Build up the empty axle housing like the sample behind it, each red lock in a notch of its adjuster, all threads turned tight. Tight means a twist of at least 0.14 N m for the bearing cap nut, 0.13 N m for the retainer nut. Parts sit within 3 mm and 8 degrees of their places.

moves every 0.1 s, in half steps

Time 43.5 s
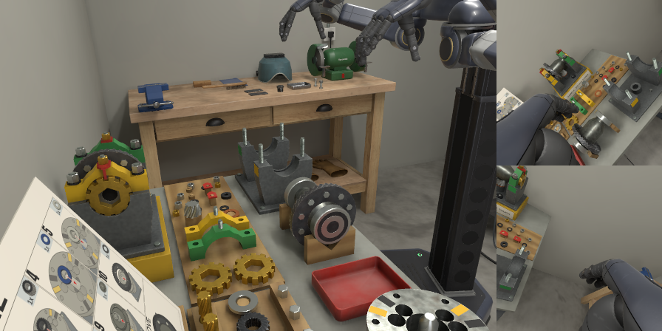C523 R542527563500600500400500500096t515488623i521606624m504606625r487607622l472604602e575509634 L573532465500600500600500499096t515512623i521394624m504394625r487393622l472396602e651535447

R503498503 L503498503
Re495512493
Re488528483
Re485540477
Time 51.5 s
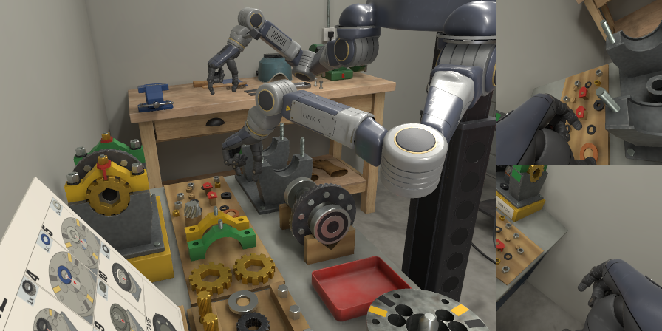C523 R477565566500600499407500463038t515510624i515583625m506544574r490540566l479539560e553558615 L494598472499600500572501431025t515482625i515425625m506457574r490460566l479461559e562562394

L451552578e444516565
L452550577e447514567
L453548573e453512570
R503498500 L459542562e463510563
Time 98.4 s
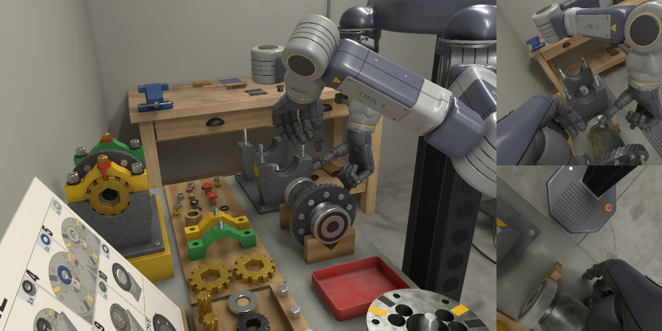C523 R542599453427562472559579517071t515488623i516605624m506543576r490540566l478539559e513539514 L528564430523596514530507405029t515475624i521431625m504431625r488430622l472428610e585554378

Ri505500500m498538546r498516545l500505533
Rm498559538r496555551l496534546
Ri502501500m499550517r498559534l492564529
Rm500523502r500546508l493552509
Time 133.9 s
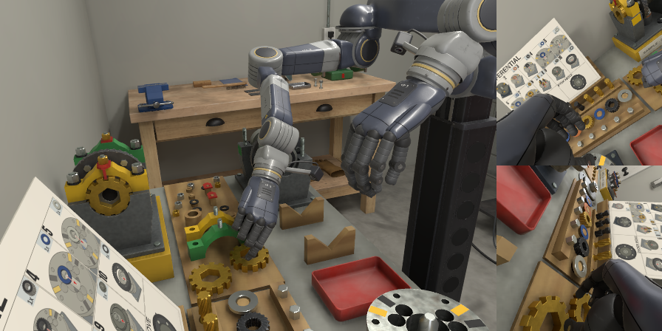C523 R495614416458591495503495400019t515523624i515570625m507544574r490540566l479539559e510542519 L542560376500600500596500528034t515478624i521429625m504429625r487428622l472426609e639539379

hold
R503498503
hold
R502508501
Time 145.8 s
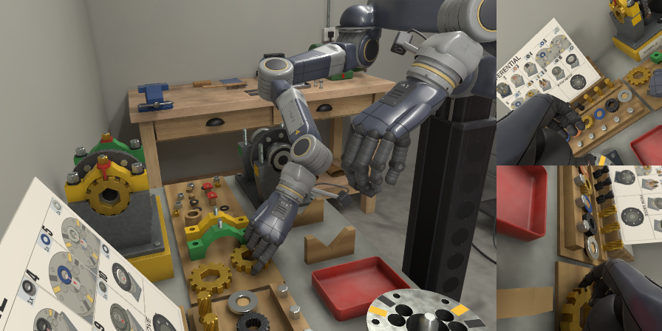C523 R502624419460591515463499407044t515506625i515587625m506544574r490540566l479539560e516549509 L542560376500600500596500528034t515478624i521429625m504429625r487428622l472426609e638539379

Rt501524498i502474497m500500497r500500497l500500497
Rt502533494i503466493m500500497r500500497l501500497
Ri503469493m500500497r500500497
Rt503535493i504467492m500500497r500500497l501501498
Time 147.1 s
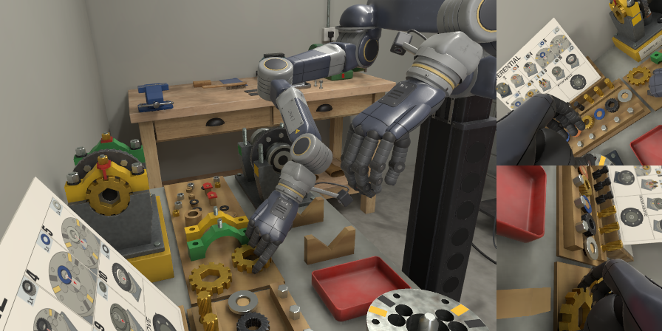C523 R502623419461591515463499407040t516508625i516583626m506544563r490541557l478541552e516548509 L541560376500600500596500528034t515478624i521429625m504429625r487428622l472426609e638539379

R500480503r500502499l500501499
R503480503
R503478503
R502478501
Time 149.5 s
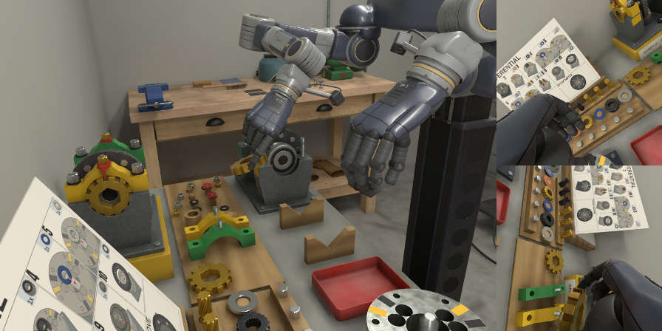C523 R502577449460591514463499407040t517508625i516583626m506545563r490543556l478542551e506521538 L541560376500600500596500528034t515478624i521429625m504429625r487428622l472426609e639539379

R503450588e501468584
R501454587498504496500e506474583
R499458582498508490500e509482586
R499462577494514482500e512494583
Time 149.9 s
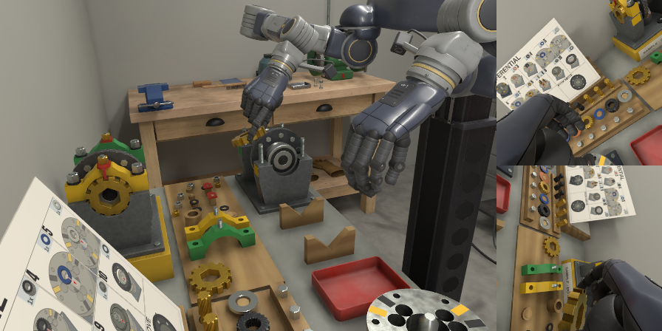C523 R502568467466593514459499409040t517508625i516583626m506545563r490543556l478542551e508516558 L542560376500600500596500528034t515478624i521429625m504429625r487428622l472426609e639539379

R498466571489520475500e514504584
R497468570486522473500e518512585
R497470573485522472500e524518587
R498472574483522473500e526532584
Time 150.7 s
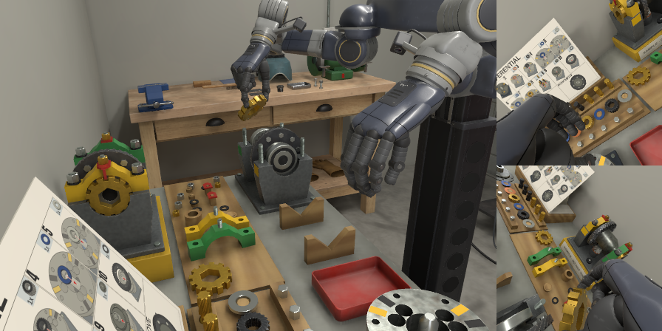C523 R502558496504600495434498425040t516508625i516583626m506545563r490543556l478542551e520531594 L541560376500600500596500528034t515478624i521429625m504429625r487428622l472426609e639539379

R501484577479522478500e559548573
R501488577478520476500e566552565
R500494578478520479500e572558560
R502500579477522481500e578562549
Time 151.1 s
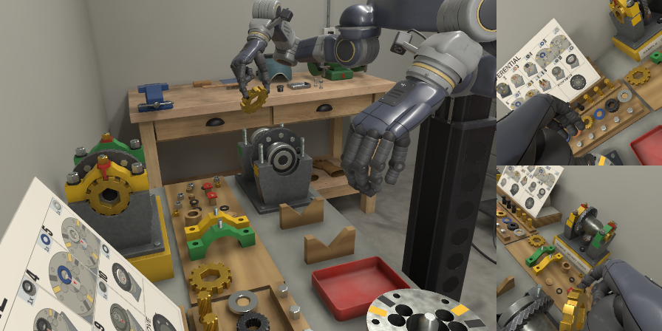C523 R503556514518595473421498439040t516508625i516583626m506545563r490543556l478542551e535543609 L541560376500600500596500528034t515478624i521429625m504429625r487428622l472426609e639539379

R503506578476522482500e585570542
R504516573476520482500e588576532
R505528569474520484500e592582517
R507544560474520484500e594588503
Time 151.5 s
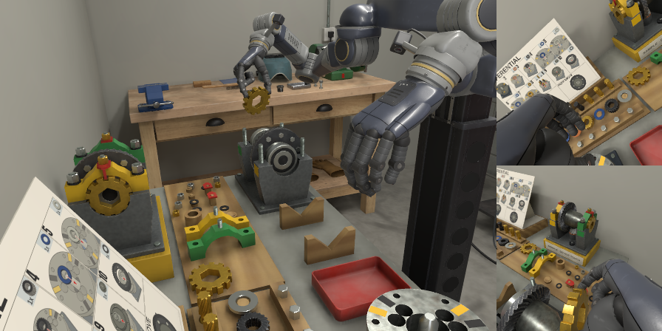C523 R504561529524584451412498453040t515508625i516583626m506545563r490543556l478542551e555560616 L541560376500600500596500528034t515478624i521429625m504429625r487428622l472426609e639539379

R507556548473520485500e592590486
R507564529473520488500e590592470
R508568515475520490500
R507558504479518491500e564586441
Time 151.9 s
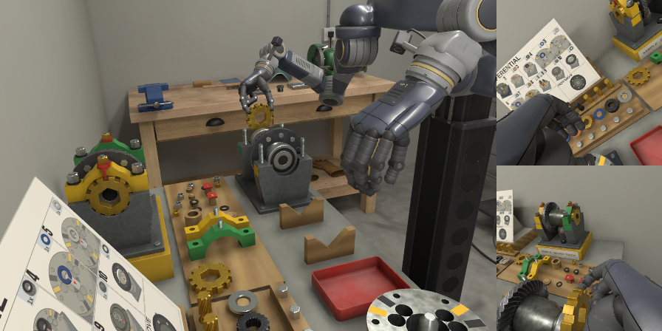C523 R505575534522570432405498468040t514509624i515583626m506545563r490543556l478542551e576581609 L541560376500600500596500528034t515478624i521429625m504429625r487428622l472426609e638539379

R507542498482512493500e541574438
R504522498490506497500t505534494e519542461
Re505512488
hold
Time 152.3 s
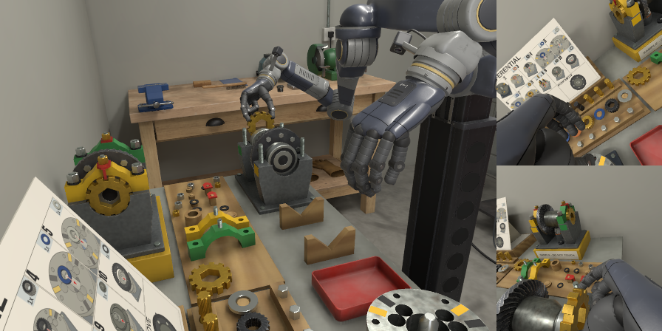C523 R505580533520565426404498472040t515509625i515583626m506545563r490543556l478542551e581592600 L541560376501600500596500528034t515478624i521429625m504429625r487428622l472426609e638539379

hold
R504506498
R505514494500502500500e505522475
R506516492e505530465
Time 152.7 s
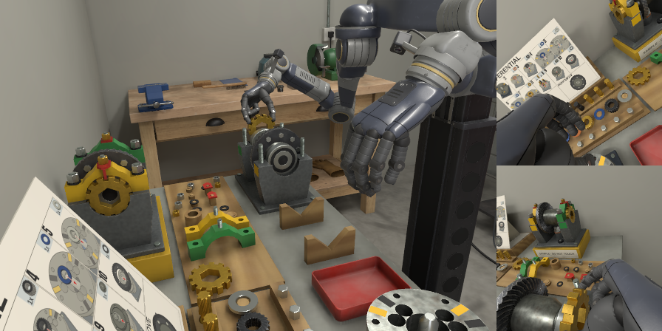C523 R506582532520565426404498473040t515508625i515583626m506545563r490543556l478542551e582594597 L541560376500600500596500528034t515478624i521429625m504429625r487428622l472426609e638539379

R505516494500502500500e507526467
R504520498e507522470
R502522501e506522468
R502522501e504522464
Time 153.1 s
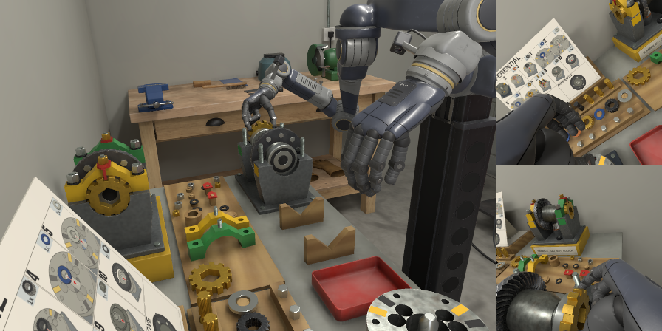C523 R506587531519565426404498473040t515508625i515583626m506545563r490543556l478542551e584599589 L541560376500600500596500528034t515478624i521429625m504429625r487428622l472426609e638539379

R502520501e503524461
R502518501e502522460
R502514501e499520463
R503506503
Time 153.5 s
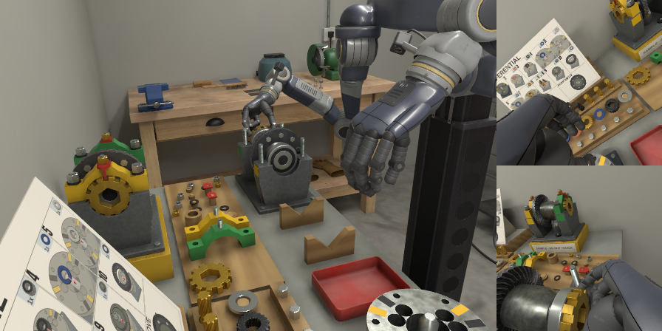C523 R506591531519565426404498473040t515508625i515583626m506545563r490543556l478542551e584604580 L541560376500600500596500528034t515478624i521429625m504429625r487428622l472426609e638539379

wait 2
R503500500t503526497i502474496
Rt501509500i501491500
Rt500499500i500501500
R502500501t500498500i500502500
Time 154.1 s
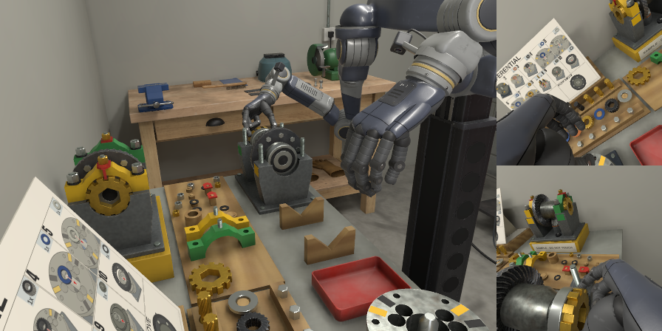C523 R506591531519565426404498473042t515507625i516584626m506545563r490543556l478542551e584605580 L541560376500600500596500528034t515478624i521429625m504429625r487428622l472426609e638539379

Rt500497500i500503500
Rt500496500i500504500
Rt500493500i500508500m500499505r500500503l500499504
Rt500495500i500508500m500498507r500499504l500499503
Rt500498500i500503500m500499507r500498507l501498506
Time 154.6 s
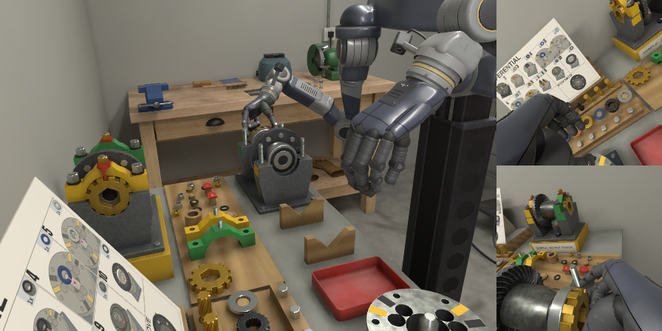C523 R506591531519565427404498473052t515501625i515592626m506544566r490543558l478541553e584605580 L541560376500600500596500528034t515478624i521429625m504429625r487428622l472426609e638539379

Rm500500506r499499504l500499503
Rt500501500r499501503l500500503
Rr500500502l500500502
Rm500500501r500500502l501499502
Rl501500501
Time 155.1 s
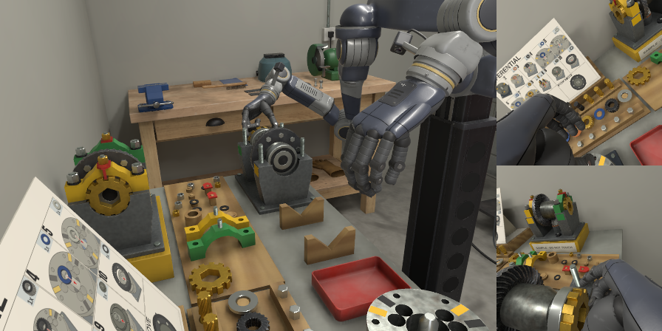C523 R506591531519565427404498473052t515501625i516593626m506543574r490541565l479539559e584605580 L541560376500600500596500528034t515478624i521429625m504429625r487428622l472426609e638539379

Rr500499501l501500501
Rr500499501
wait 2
Lt500504501i500495502m500504498r500501499
Lt500514502i498484503m500517487r501513493l501505499
Lt500525500i496475500m501525469r502529475l504522490
Lt500528498i495475497m502521461r503529456l507535469
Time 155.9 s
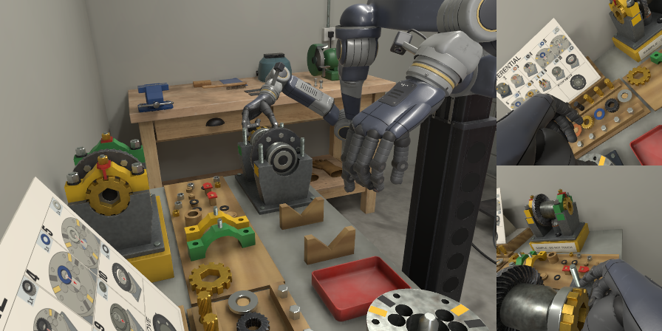C523 R506591531519565427404498473052t515501625i516593626m506543574r490540566l479539559e584605580 L541560376500600500596500528047t515492626i519412628m505448609r488445611l474436607e638539379

Lt500520497i496483496m501509470r502514460l505525459
Lm501502482r501503476l501510465
Li500498499r500500492
Lm500500496r500500494l501500493
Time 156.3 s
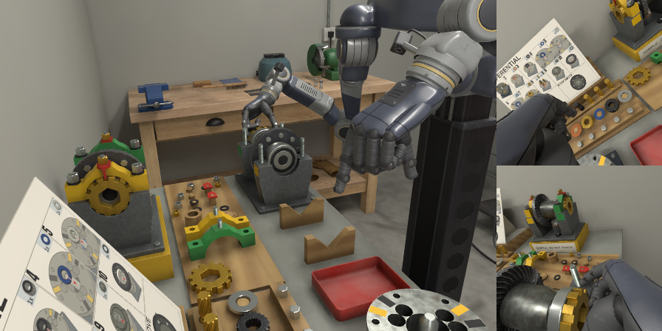C523 R506591531519565427404498473052t515501625i516593626m506543574r490540566l479539559e584605580 L541560376500600500596500528069t515512623i515397625m506457576r490461570l478462562e638539379

R502498504t500501500 L499502504t500497501i500504501
R497486516t500505500i500495500m500500499r500500499l500500499e488496508 L485514511497504500500t500489501i499504500
R494472529t500502500i500499500m500501500r500500501l500499500e475492521 L467528522496508499500t500489501
R489466535504494501500t500498500i500502500m500500501r500500501l500500501e461480541 L448544532494512498500t500495500i500499499
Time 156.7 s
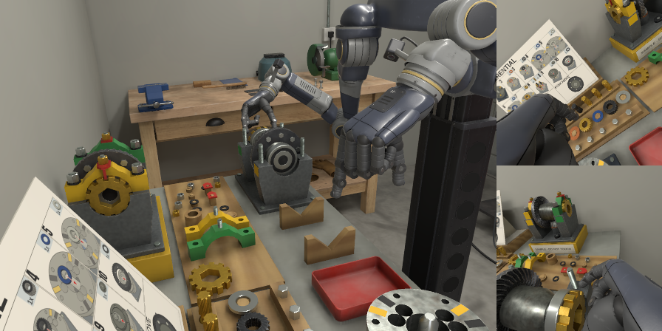C523 R505588534519565427404498473048t515504625i516590626m506544573r490540565l479539559e582604582 L538563378501600498597500525055t515502625i515406627m506457575r490460566l479462560e635540378

R483466536512486502500m500500501l500500501e447468555 L434556542491516498500t500498500
R471472528518480507500 L428562547490518500500i500496498
R459480518521474509500 L426564545489518501500i500492498
R453488510521472509500 L427562544489518501500t500491501i500501500m500500498r500500499l500499499
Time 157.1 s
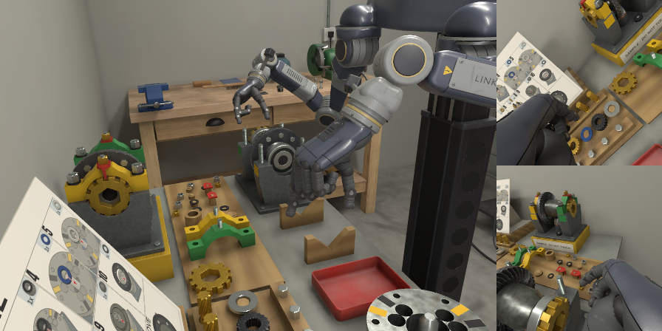C523 R499583541527575439409499459053t515501625i515593626m506543574r490540566l479539560e568594596 L522577387501600491599500513054t515500625i515405627m506457575r490460566l479462560e621544374

R451494503521474512500 L429562545490518500500t500499500i500496499m500499500r500499500l500499500e425514493
R450500498520474514500 L429564545490516500500i500498499
R451502493520474514500 L429564542489516501500t500504499i500495498m500500501
R452504492520474514500 L429564542490518502500
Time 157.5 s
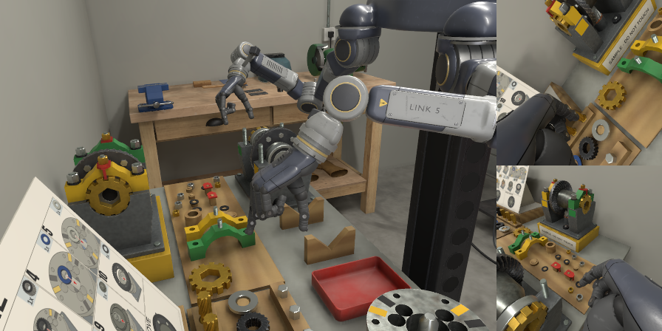C523 R488583541530585457419499441053t515501625i515593626m506543574r490540566l479539560e553583601 L506591397500599483600500500052t515499625i515407627m506456574r490459566l479461559e604548374

R454506490520474517500 L427564544490518502500i500496498r500501500
R454508490519474518500 L429564545490518502500i500496498
R455508489516472518500e448462493 L430562543490518502500t500494501i500498500m500500499e426522524
R455508489516472518500 L433560540489516504500t501480500i500511501m500500497r500500497l500500498e429518527
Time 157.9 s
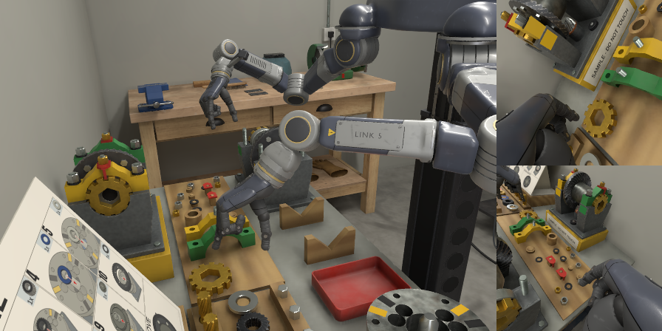C523 R477585540526594476434500425053t515501625i515593626m506543574r490540566l479539560e540575600 L489606406497597477599500486052t515498624i515406627m506456574r490460566l479461560e587554378

R455508489515474520500 L438556537491514505500t500501500i500496498m501500500r499500500l500501500
R456510487513474521500 L453542529495512503500i500495498m500500501r500500501
R456510487513474521500 L470526517496508502500i500495498l500500501
R456508487513474521500 L486512507
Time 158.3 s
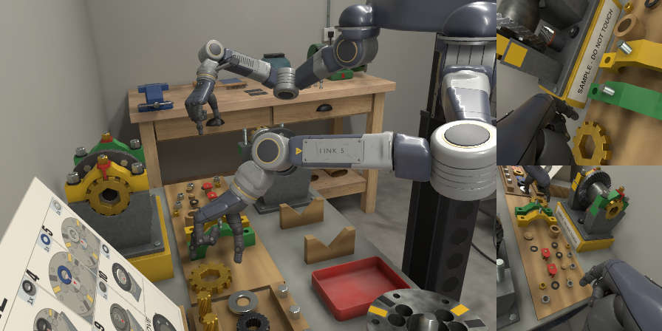C523 R465588538515598491451500413053t515501625i515593626m506543574r490540566l478539560e531569597 L478615413493596472597500477052t515498625i515405626m506456574r490460566l479461559e576558383

R458508488511474522500
R465508489507476519500
R471506491506480518500 L503498500
R484504494
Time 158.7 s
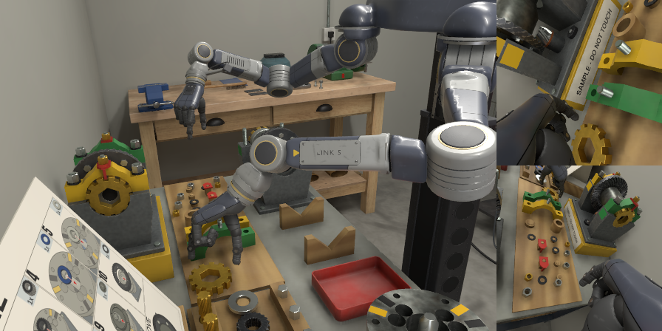C523 R456590536501600500467500406053t515501625i515593626m506543574r490540566l479539560e526566592 L477616413493596472597501477053t515499624i515407626m506456574r490460566l479461560e576558384

hold
hold
hold
hold
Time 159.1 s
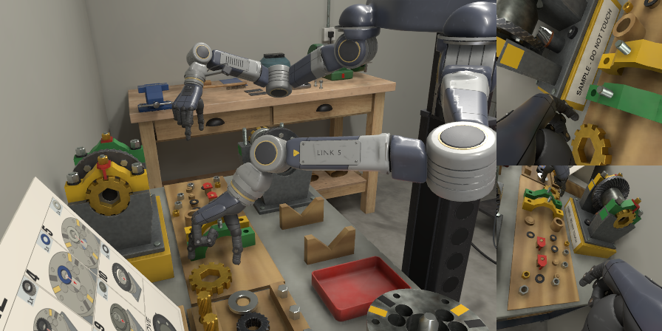C523 R456590536500600500468500405053t515501625i515593626m506543574r490540566l479539560e525566592 L477616413492596472597501477053t515499624i515407626m506456574r490460566l479461560e576558384

hold
L503500497
R501498498
hold
L503498500
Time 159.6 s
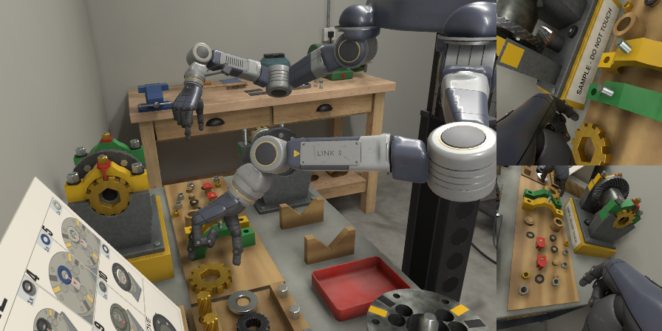C523 R455590535500600500468500405053t515501625i515593626m506543574r490540566l479539560e525566592 L478616412493596472597501477053t515499624i515407626m506456574r490460566l479461560e576558384

hold
L503500500
L502510501
L502520501
R503498500 L502524501
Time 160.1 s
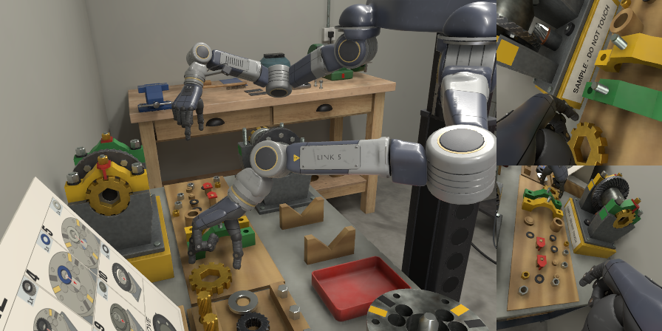C523 R455590535500600500468500405053t515501625i515593626m506543574r490540566l479539560e525566592 L477618412493596472597501477053t515499624i515407626m506456574r490460566l479461560e576559384

L502524501
L502522501
L502518501
L502510501
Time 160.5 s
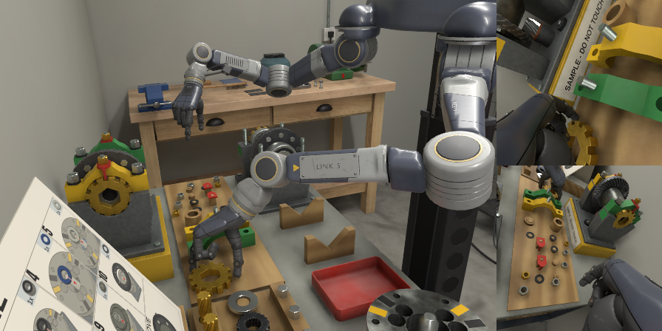C523 R455590535500600500468500405053t515501625i515593626m506543574r490540566l479539560e525566592 L477624413493596472597501477053t515499624i515407626m506456574r490460566l479461560e576562385

hold
L503500500
hold
Lt501496500i500504500
Lt501495500
Li500505500
Lt501495500i500505500
Lt501495500i500505500
Lt501495500i500505500
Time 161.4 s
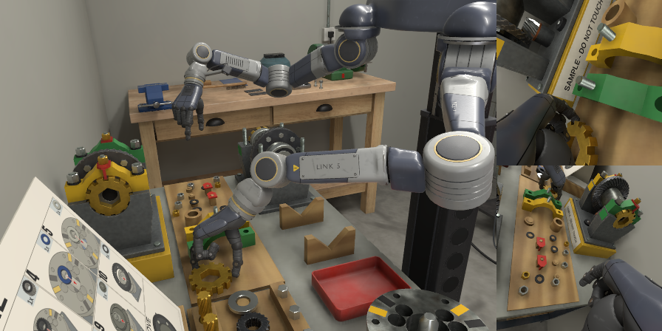C523 R455590535500600500468500405053t515501625i515593626m506543574r490540566l479539560e525566592 L477624413493596472597500476045t515495624i515412625m506456574r490460566l479461560e576563385

Lt501495500i499500500
Lt501495500i500499500
Lt500494500i500506500
Lt501482499i501520499m500500498r500500498l500500498
Lt502470496i502531496m500500497r500500497l501500497
Lt503466494i503533494m500500497r500500497
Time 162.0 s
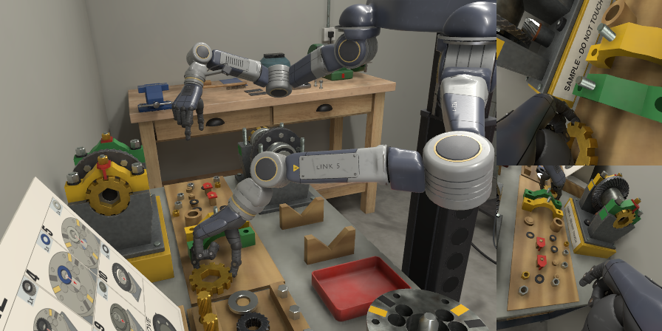C523 R455590535500600500468500405053t515501625i515593626m506543574r490540566l479539560e525566592 L477624413493596472597501477039t514491624i515416625m506456572r490460565l479461558e576563385

Lt504465493i504534493m500500497r500500497l501499497
Lt503465493m500500497r500500497
Lm500500497r500500497l500500498
Lm500500497r500500497l500500498
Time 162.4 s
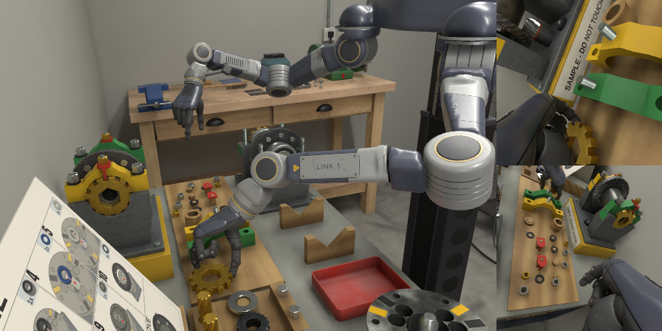C523 R456590535500600500468500405053t515501625i515593626m506543574r490540566l479539560e525566592 L477623413493596472597501477038t515490624i516416626m506456568r491460561l479460555e576563385

hold
Lm500500497r500499497l500499498
L502500501
L502496501m500500497l500499498
L502494501m500499498r499499499
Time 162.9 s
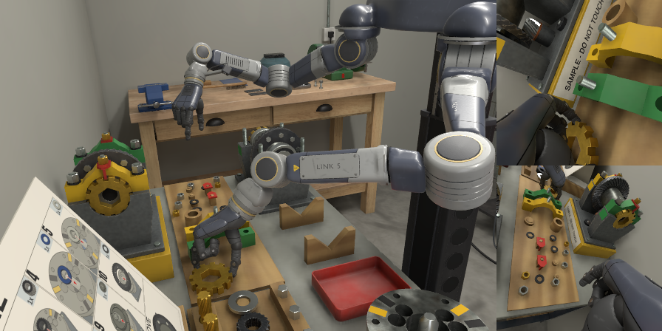C523 R456590535500600500468500405053t515501625i515593626m506543574r490540566l479539560e525566592 L477623413493596472597501477038t515489624i516416626m506456565r491459557l479459552e576563385

L502490501
L503484500e498486496
R504498501 L503480500r500498499l500499500
L502480501
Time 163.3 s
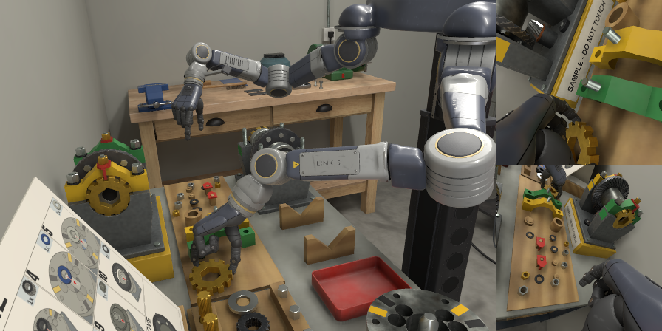C523 R455590535500600500468500405053t515501625i515593626m506543574r490540566l479539560e525566592 L477621413493596472597501477039t516489624i516416626m506455563r490458556l478458551e576561385

L502480501
L503480500
L503478500
L502480501
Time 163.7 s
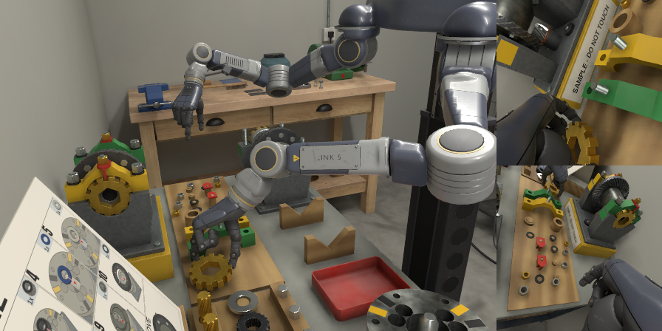C523 R456590535500600500468500405053t515501625i515593626m506543574r490540566l479539560e525566592 L477618413493596472597501477039t516489624i516416626m506455563r490457556l478458551e576559384

L502484501
L502490501499502502500
hold
hold
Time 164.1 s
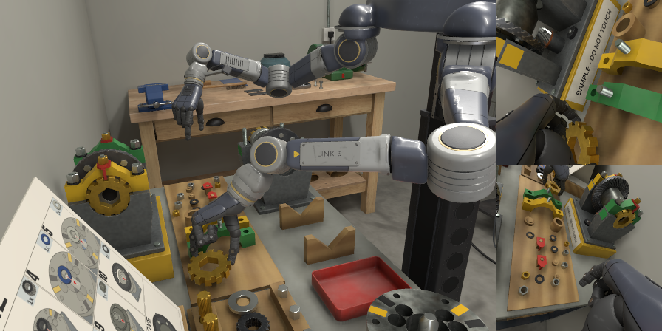C523 R456590535500600500468500405053t515501625i515593626m506543574r490540566l479539560e526566592 L477616413492596472597501476039t516489624i516416626m506455563r490457556l478458551e576558384

L503478500
L506460502500498500500
L514446511511494499500e501478493
L522444524522492495500e508480491
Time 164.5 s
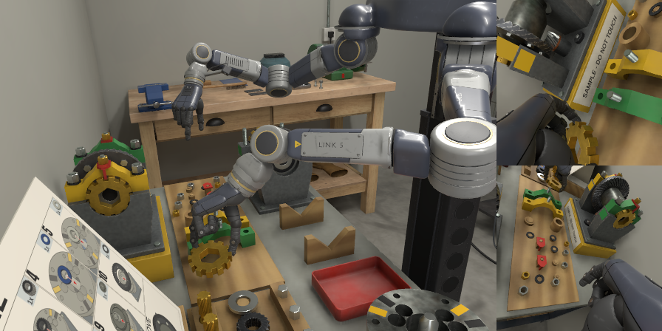C523 R455590535500600500468500405053t515501625i515593626m506543574r490540566l479539560e526566592 L478611413492596473597501477039t516489624i516416626m506455563r490457556l478458551e577556383

L530444533529490493500e513488490
L536446541534488494500e515494492
L540450543534488494500e520500491
L541452544532488496500e518504494
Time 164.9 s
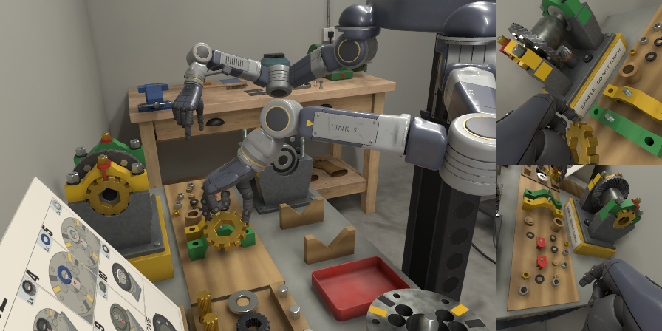C523 R456590535500600500468500405053t515501625i515593626m506543574r490540566l479539560e526566592 L486599423499600499599501486038t516489624i516416626m506455563r490457556l478458551e581554380

L543454546534488497500e519508495
L543456549534488497500e522512495
L543458549534488497500e524516496
L543460549534488497500e525520498
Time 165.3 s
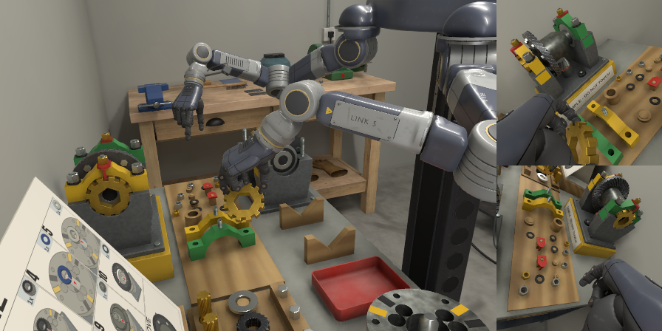C523 R456590535500600500468500405053t515501625i515593626m506543574r490540566l479539560e525566592 L495589434500597524600501496038t516489624i516416626m506455563r490457556l478458551e587557379

L542462550534488500500e527522499
L542464553533490501500e528528500
L542466553533490501500e529534503
L543468554534488500500e528536507
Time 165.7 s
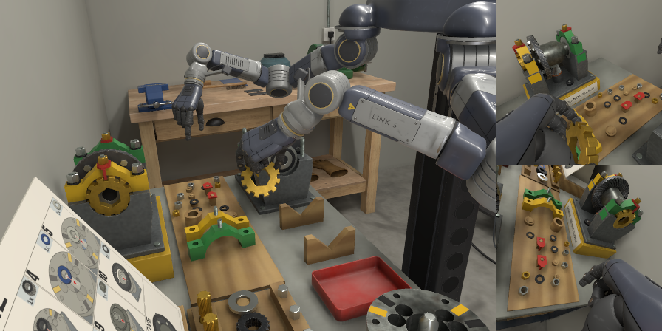C523 R456590535500600500468500405053t515501625i515593626m506543574r490540566l479539560e525566592 L504582446497588548600501505038t515489624i516416626m506455563r490457556l478458551e593563379

L542470556534488502500e528538510
L542474556533488504500e528544516
L542480559533488504500e529550521
L541484563533488504500e528556529
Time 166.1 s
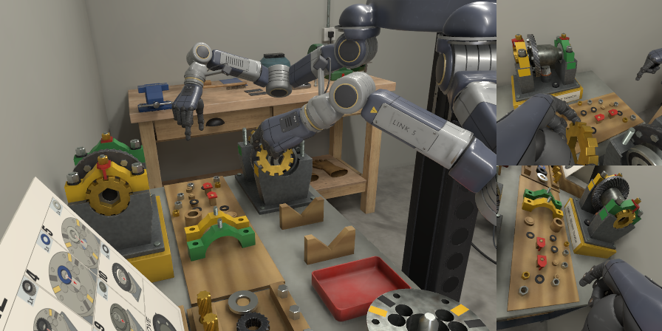C523 R456590535500600500468500405053t515501625i515593626m506543574r490540566l479539560e525566592 L513576459490572568599500515038t514489624i516416626m506455563r490457556l478458551e600573383

L539490566535490505500t504467493e529566540
L536496566533490507500e533574551
L529512565533488507500e543582570
L523524563532488506500e555582584
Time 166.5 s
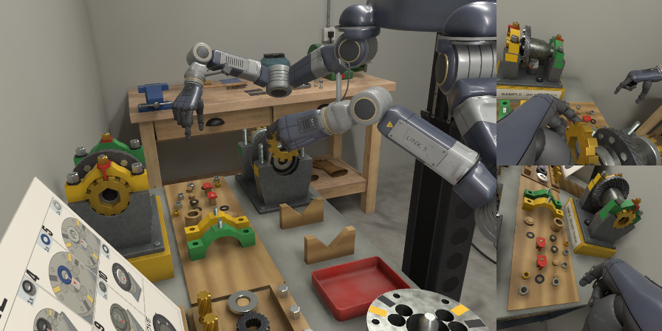C523 R456590535500600500468500405053t515501625i515593626m506543574r490540566l479539560e525566592 L519575474480552583597500523038t514489624i516416626m506455563r490457556l478458551e608590395

L513526550526492506500e552560575
L504524532518494507500e542534550
L501516514e521514522
L503504503503500500500e505504504
